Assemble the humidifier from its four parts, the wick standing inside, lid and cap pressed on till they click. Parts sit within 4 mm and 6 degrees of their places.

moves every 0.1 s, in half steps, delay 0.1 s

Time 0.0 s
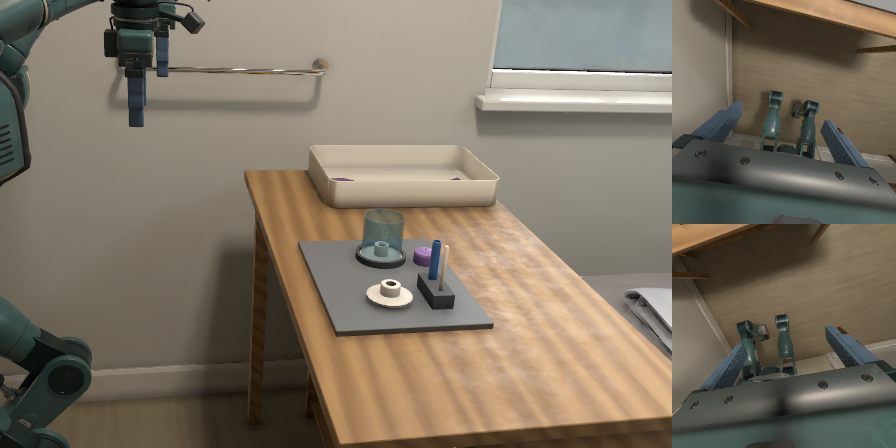C523 R431588552500600499518499402110e393551490 L423589637500600501519501402110e367548685

hold
B503501500
B511503500
B522505500
B533508500
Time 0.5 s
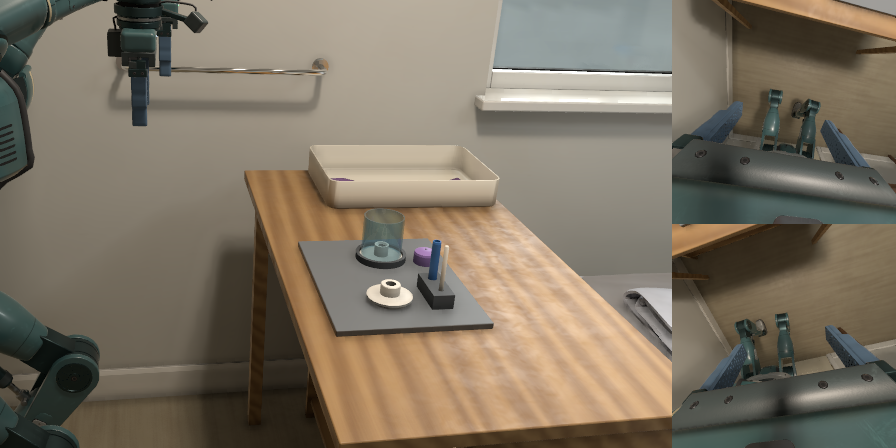C523 R433588553500600499518499402110e394551490 L425589638500600501519501402110e369548686

B543510500
B552513500
B558514501
B562515501
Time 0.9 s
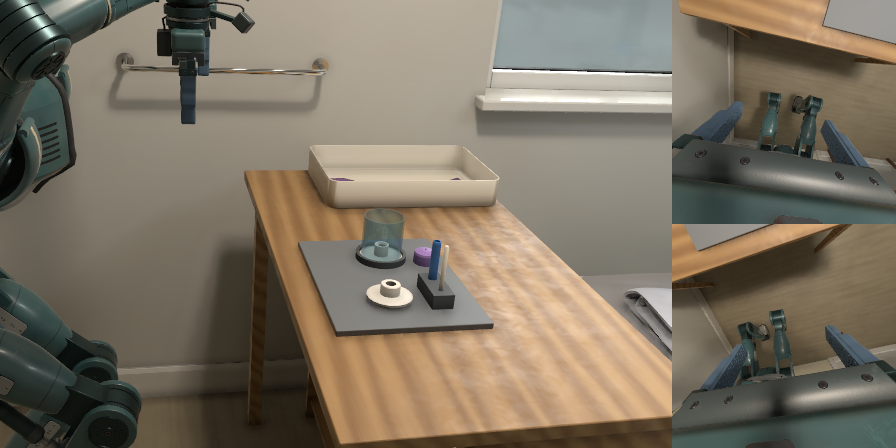C523 R451588561500600499518499402110e410551498 L444589646500600501519501402110e385548693

B565516500
B566516500
B565516500
B561515500
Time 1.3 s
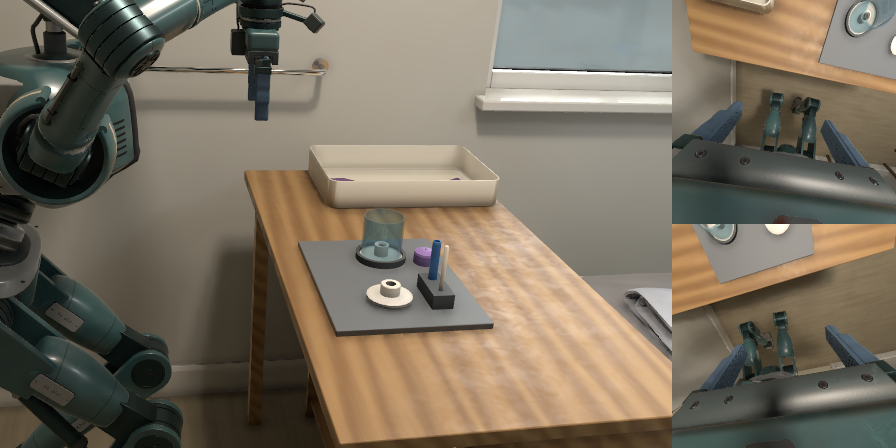C523 R478588573500600499519499402110e436551509 L470589658500600501519501402110e411548705

B556514500
B548512501
B540510501
B531507500
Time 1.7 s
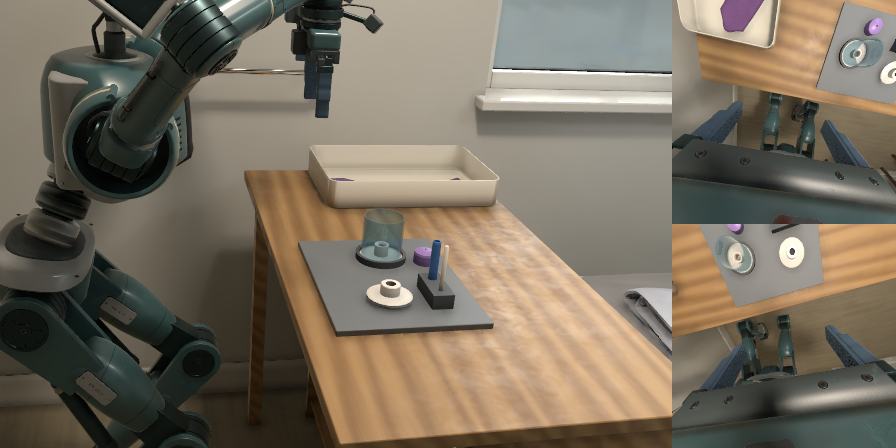C523 R499588583499600499519499402110e459551520 L491590668499600501519501402110e433548716

B521505500
B510502500
hold
hold
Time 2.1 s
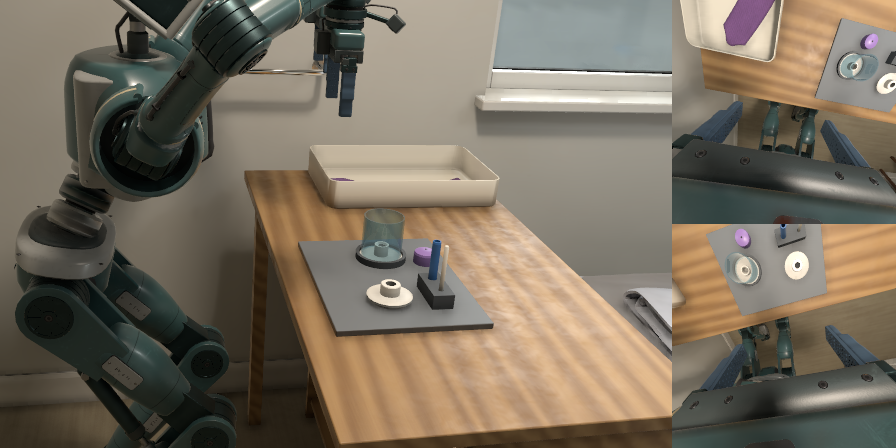C523 R507588586499600499519499402110e468551524 L498590672499600501519501402110e442548720

hold
hold
hold
hold
R516512500500500500460
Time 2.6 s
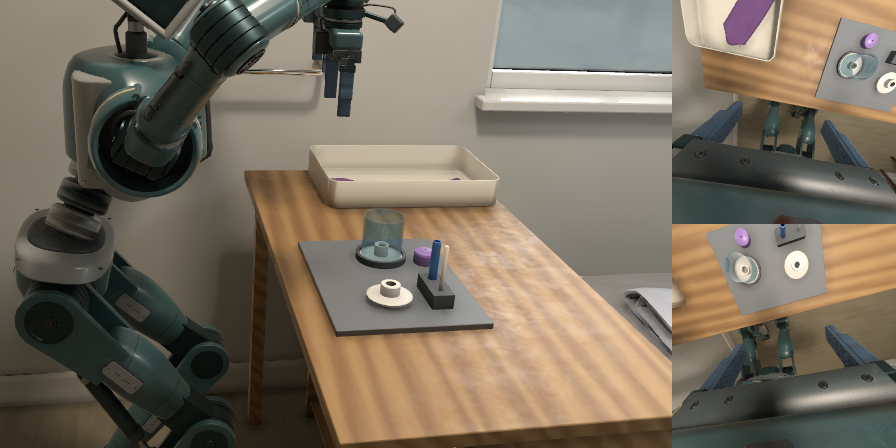C523 R506588586500600499519499402110e468551524 L498589671500600501519501402110e442548720

R535528499500500500460
R551548499500500500460
R562560499500500500460
R570566499500500500460e534520512
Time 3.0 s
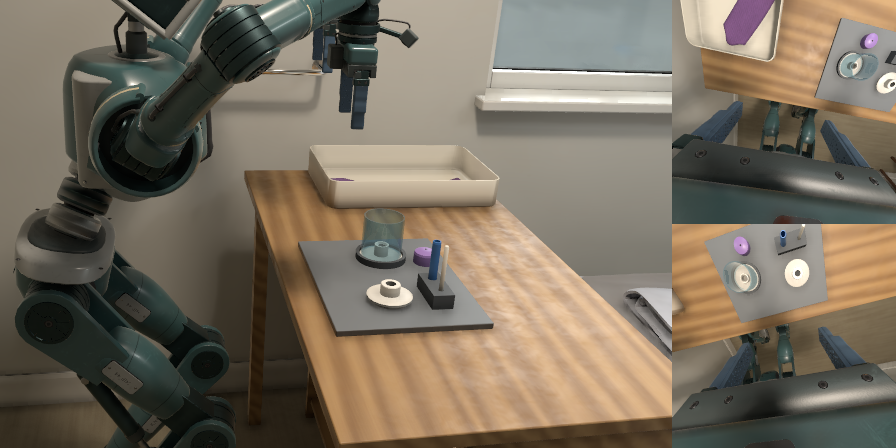C523 R514596586499600499519499402088e472553525 L498589671500600501519501402110e442548720

R572568499500500498460e535520516
R572570499500500498460e537524516
R572572499502500500467e539528519
R574570500e545538518
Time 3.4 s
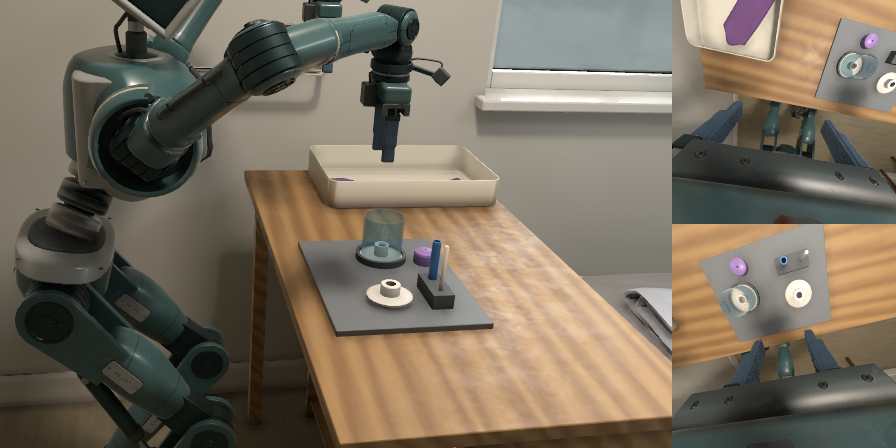C523 R529610586499600499519499402052e480558528 L498589671500600501519501402110e442548720

R572570499500500498500e548548517
R572570499
R572570497
R568568498
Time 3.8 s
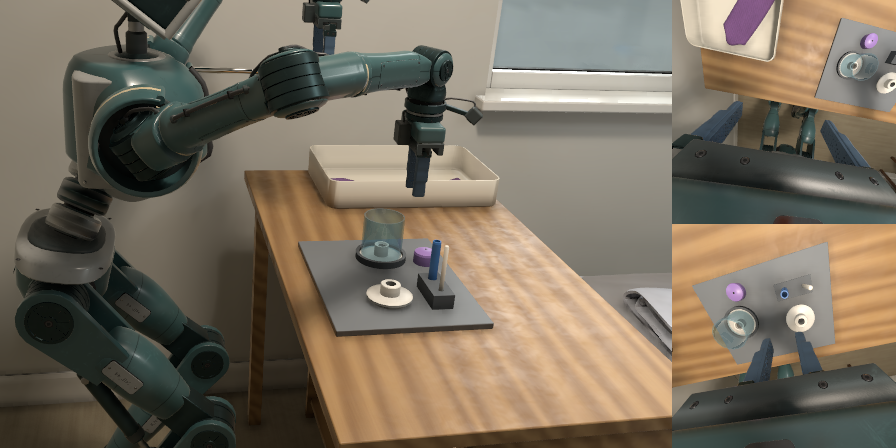C523 R545626585499600500519500402032e490567532 L498589671500600501519501402110e442548720

R562564499
R547552500
R531536501
R514518501
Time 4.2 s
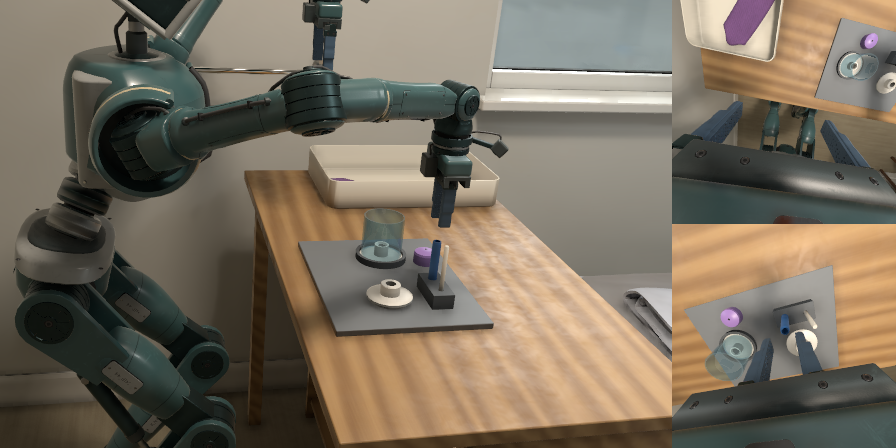C523 R556638585499600500519500402032e497575539 L498589671500600501519501402110e442548720

hold
hold
hold
hold
R490516498
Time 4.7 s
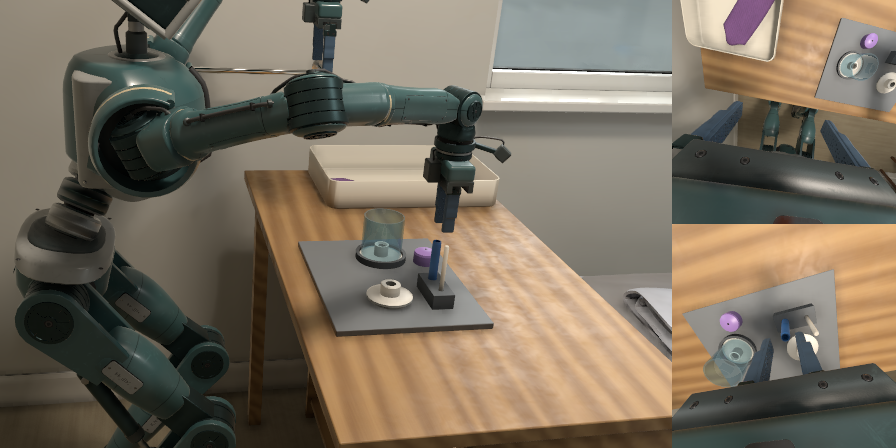C523 R557639585500600500519500402032e498576540 L498589671500600501519501402110e442548720

R484532497e498518479
R487542495
R494544499
R498542500
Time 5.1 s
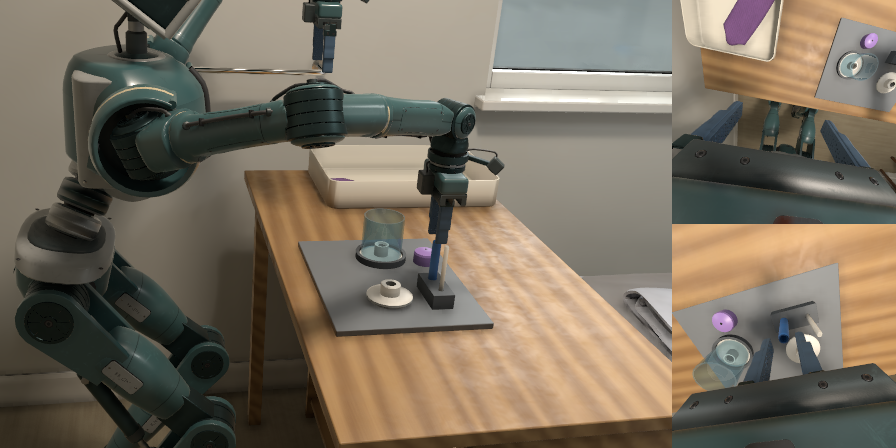C523 R555646585500600500519500402032e498579537 L498589671500600501519501402110e442548720

R500534500
R500520500
R500506500
hold
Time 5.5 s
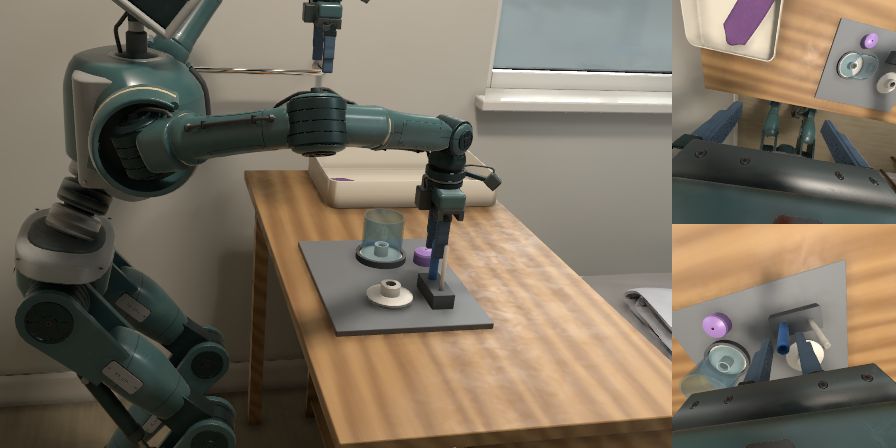C523 R555652585500600500519500402032e499582537 L498589671500600501519501402110e442548720

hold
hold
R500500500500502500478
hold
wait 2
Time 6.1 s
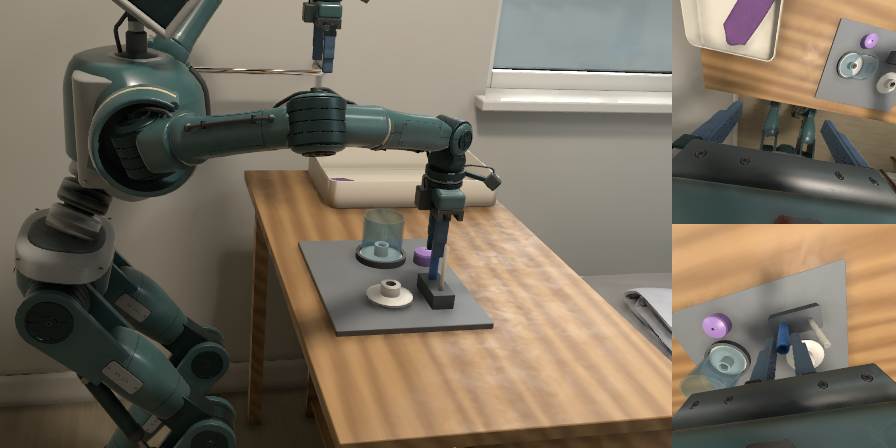C523 R555652585500600500518500402017e499582537 L498589671500600501519501402110e442548720

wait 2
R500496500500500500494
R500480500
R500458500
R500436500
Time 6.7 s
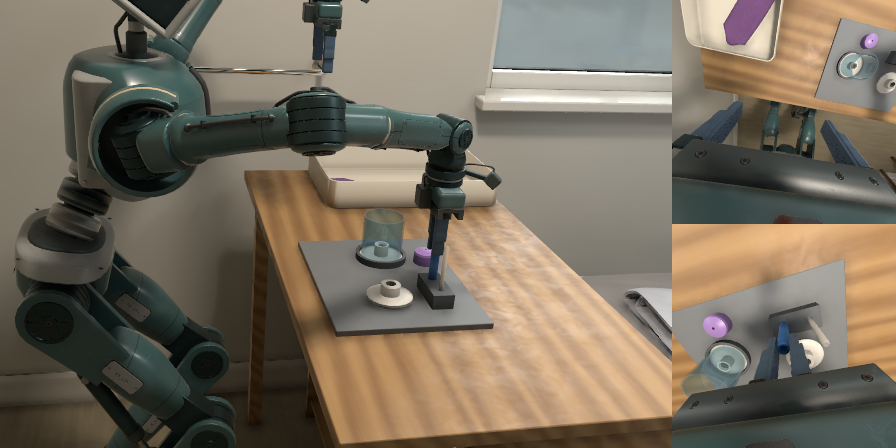C523 R555651585500600500518500402016e498581536 L498589671500600501519501402110e442548720

R497422503
R485420523500498500500
R470426545500498500505e490460518
R457444564500500500504e492460527
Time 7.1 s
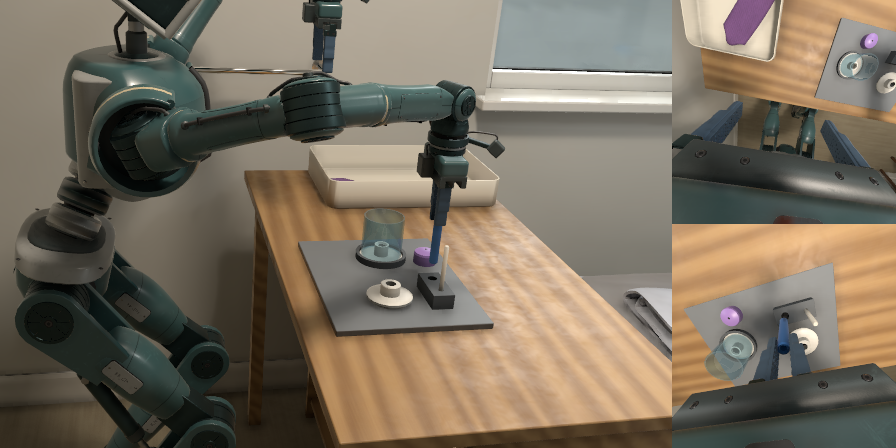C523 R553635586500600500519500402016e497576537 L498589671500600501519501402110e442548720

R448462577
R445474584
R445480582
R447498583
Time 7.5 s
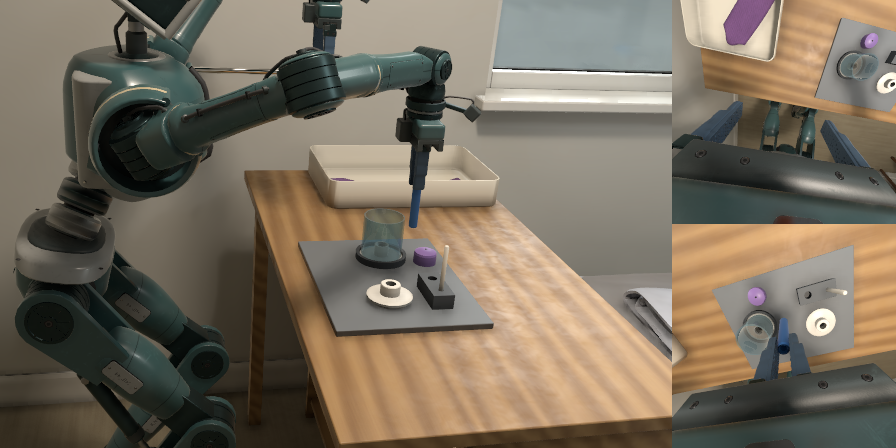C523 R543626602501600500519500402016e496569543 L498589671500600501519501402110e442548720

R451522575e508492541
R469554550e510506529
R485574523e514522511
R497570505e514526503
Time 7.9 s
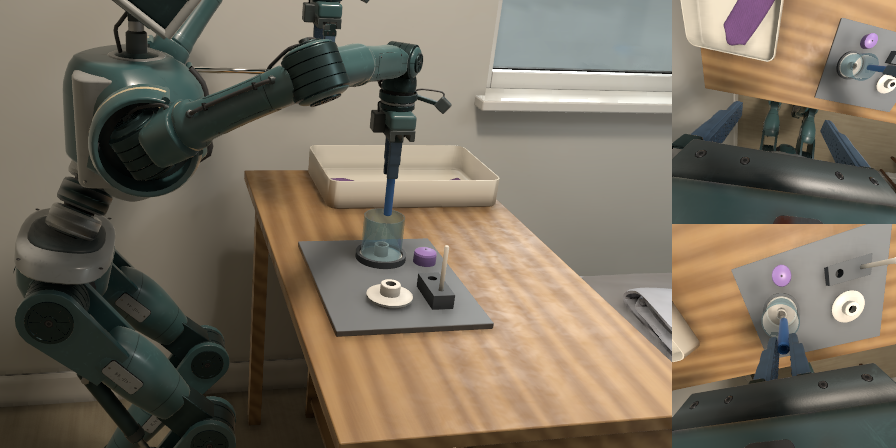C523 R534630617501600500519499402016e497567551 L498589671500600501519501402110e442548720

R500550500
R500526500
hold
hold
